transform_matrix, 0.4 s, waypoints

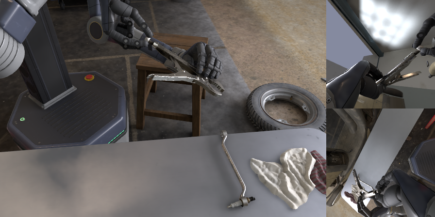R 511 -10 779, 82 34 -47, -23 -55 -80, 7, tips 15 34 124, 24 55 125, 6 57 125, -10 43 55, -22 42 51. L 633 36 709, 61 -79 2, -40 -32 -86, 8, tips 15 -35 123, 21 -58 125, 4 -60 125, -12 -60 122, -28 -58 109. Camera 896 -406 1103, -46 54 -71, 77 64 -1
right matrix: 0.525 -0.232 0.819 0.511 -0.766 -0.549 0.335 -0.010 0.372 -0.803 -0.466 0.779; gripper: 0.007; thumb: 0.015 0.034 0.124; index: 0.024 0.055 0.125; middle: 0.006 0.057 0.125; ring: -0.010 0.043 0.055; little: -0.022 0.042 0.051
left matrix: -0.687 -0.400 0.607 0.633 -0.513 -0.324 -0.795 0.036 0.515 -0.857 0.018 0.709; gripper: 0.008; thumb: 0.015 -0.035 0.123; index: 0.021 -0.058 0.125; middle: 0.004 -0.060 0.125; ring: -0.012 -0.060 0.122; little: -0.028 -0.058 0.109

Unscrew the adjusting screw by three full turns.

right matrix: 0.525 -0.231 0.819 0.511 -0.765 -0.549 0.336 -0.010 0.372 -0.803 -0.465 0.779; gripper: 0.021; thumb: 0.015 0.026 0.124; index: 0.024 0.065 0.125; middle: 0.007 0.065 0.125; ring: -0.010 0.043 0.056
left matrix: -0.687 -0.401 0.606 0.633 -0.512 -0.326 -0.795 0.036 0.517 -0.856 0.018 0.710; gripper: 0.000; thumb: 0.020 -0.059 0.113; index: 0.021 -0.048 0.121; middle: 0.004 -0.057 0.124; ring: -0.012 -0.058 0.121; little: -0.027 -0.057 0.109
